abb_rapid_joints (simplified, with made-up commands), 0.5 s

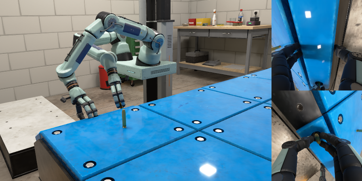R joints -14 94 55 84 88 -49 -114, 462 417 41, 12 58 -81, 53 65 55, 16, tips 0 -20 177, 15 19 179, -15 19 178. L joints 1 65 -11 75 -79 71 108, 665 432 13, -10 62 -78, -1 -78 -62, 103, tips 0 63 176, 15 -63 178, -15 -61 178. Torso joints 299. Camera 1140 1493 483, -57 -78 -28, -80 59 -3
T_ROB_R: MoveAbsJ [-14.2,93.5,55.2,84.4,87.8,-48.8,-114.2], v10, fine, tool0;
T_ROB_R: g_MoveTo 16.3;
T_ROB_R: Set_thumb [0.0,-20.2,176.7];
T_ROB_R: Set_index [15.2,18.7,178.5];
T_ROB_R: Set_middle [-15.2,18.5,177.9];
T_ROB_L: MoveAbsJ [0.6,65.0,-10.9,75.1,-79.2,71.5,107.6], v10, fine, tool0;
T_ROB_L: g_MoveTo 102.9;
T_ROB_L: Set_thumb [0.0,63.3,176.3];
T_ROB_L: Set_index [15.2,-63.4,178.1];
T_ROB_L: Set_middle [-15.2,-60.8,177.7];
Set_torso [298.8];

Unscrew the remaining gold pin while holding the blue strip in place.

T_ROB_R: MoveAbsJ [-14.1,94.1,56.3,84.4,87.5,-50.1,-66.3], v10, fine, tool0;
T_ROB_R: g_MoveTo 16.1;
T_ROB_R: Set_thumb [0.0,-20.0,176.2];
T_ROB_R: Set_index [15.2,19.4,178.3];
T_ROB_R: Set_middle [-15.2,19.2,178.6];
T_ROB_L: MoveAbsJ [0.8,64.8,-11.0,75.1,-79.2,71.4,107.6], v10, fine, tool0;
T_ROB_L: g_MoveTo 87.4;
T_ROB_L: Set_thumb [0.0,53.0,176.6];
T_ROB_L: Set_index [15.2,-59.9,178.5];
T_ROB_L: Set_middle [-15.2,-55.4,178.2];
Set_torso [297.3];
